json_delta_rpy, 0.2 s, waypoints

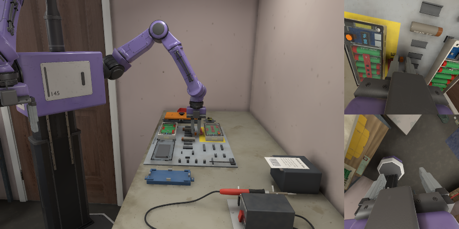R 415 -280 229, 0 0 -100, 0 -100 0, 94. L 410 492 31, 0 0 -100, -77 -63 0, 20. Base. Camera 1125 -410 439, -67 69 -27, 72 70 -1

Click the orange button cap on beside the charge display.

{"right": {"position": {"x": -0.5, "y": -0.5, "z": -0.1}}, "left": {"position": {"x": -0.1, "y": -0.1, "z": -2.5}, "rotation": {"roll": 0.0, "pitch": -0.1, "yaw": 0.2}}}
